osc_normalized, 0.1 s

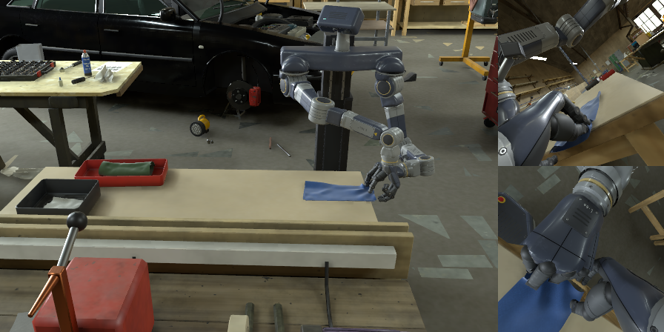R 536 103 840, 9 -60 -79, 0 80 -60, 36, tips 15 22 124, 24 72 125, 7 72 125, -10 40 66, -22 39 59. L 444 87 841, 12 -69 -72, -12 71 -70, 0, tips 14 -40 125, 24 -47 124, 7 -49 127, -10 -43 56, -22 -42 50. Base. Camera 2217 -292 1744, -90 -5 -43, -5 100 -1

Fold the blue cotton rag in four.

[0.000, -0.017, -0.018, -0.021, 0.001, -0.001, 0.26, 0.000, 0.000, 0.000, 0.000, 0.000, 0.000, 0.000, 0.000, 0.000, 0.000, 0.000, 0.000, 0.000, 0.000, 0.000, 0.000, 0.000, 0.000, 0.000, 0.000, 0.000, 1.00, 0.000, 0.000, 0.000, 0.000, 0.000, 0.000, 0.000, 0.000, 0.000, 0.000, 0.000, 0.000, 0.000, 0.000, 0.000, 0.000, 0.000, 0.000]
